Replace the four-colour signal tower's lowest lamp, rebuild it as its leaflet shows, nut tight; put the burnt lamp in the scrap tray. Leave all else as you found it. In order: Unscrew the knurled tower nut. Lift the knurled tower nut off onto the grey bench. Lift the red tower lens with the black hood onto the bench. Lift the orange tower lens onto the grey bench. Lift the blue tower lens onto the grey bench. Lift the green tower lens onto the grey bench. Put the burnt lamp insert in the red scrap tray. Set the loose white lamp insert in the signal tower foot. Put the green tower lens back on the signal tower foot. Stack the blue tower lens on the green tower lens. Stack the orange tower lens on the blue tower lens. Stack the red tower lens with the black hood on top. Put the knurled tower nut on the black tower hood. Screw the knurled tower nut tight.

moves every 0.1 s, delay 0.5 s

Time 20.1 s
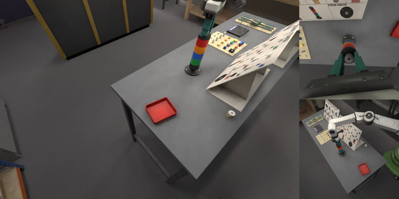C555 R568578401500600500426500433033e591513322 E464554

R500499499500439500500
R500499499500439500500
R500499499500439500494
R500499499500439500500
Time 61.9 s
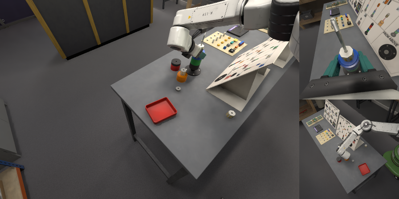C555 R570606403566560546557500418055e582527326 E464554

R500465500
R500456499
R500450499
R501447500
R500447500
R500453497e502469493
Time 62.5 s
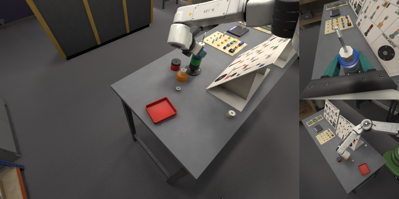C555 R570599403565560546558500418055e583521326 E464554

R499463492
R497476484
R495490474500501500500
R496504469
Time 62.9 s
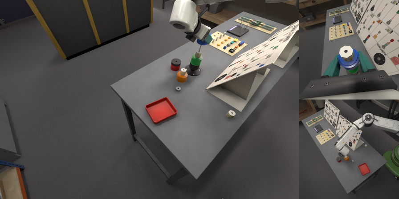C555 R570578403565560546558500418055e586507323 E464554

R497515469500501500500
R498523471
R499528474500501500500
R499530477500502500500
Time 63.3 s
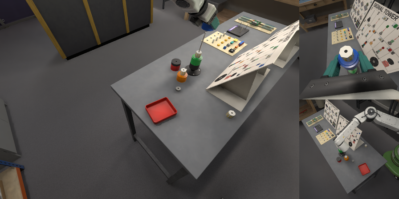C555 R569565398565560546558500418055e589498320 E464554

R499531478
R499532478
R498532479500501500500
R497532480500502500500
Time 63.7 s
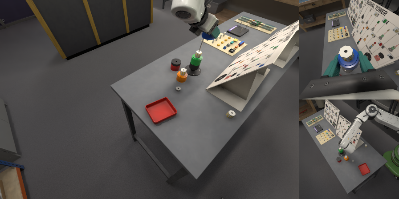C555 R567572385566560545557500418055e592500319 E464554

R495532481
R494532482499501500500
R492533484500501500500
R493535488500502500500
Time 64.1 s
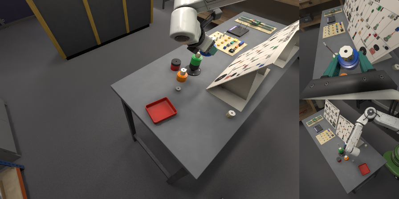C555 R567584377567560544555500417055e592505320 E464554

R494536491
R496537494
R498537497
R500531499
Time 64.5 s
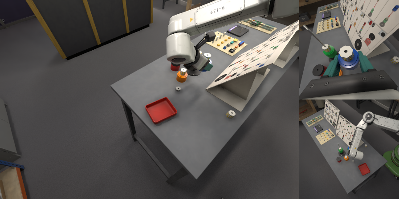C555 R565599368568560543554500416055e589517324 E464554

R500522500
R500513500
R500505500
hold
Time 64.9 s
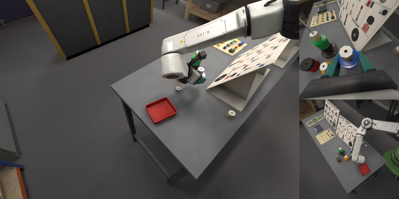C555 R563613364568560542552500415055e586526325 E464554

hold
R500503500
R500506500
R500510500
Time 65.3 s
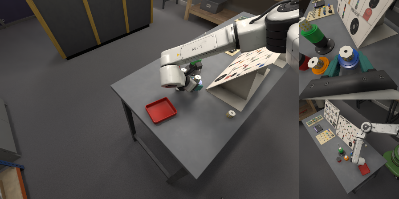C555 R563624364568560542552500415055e583534325 E464554

R500512500
R500511500
R500508499
hold
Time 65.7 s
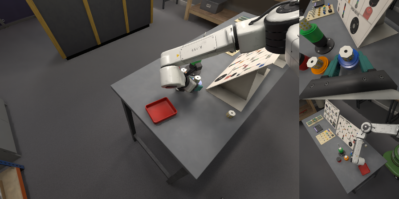C555 R563625364568560542552500415055e583535325 E464554

R500501500500501500517
hold
R500500500500499501500
R500500500
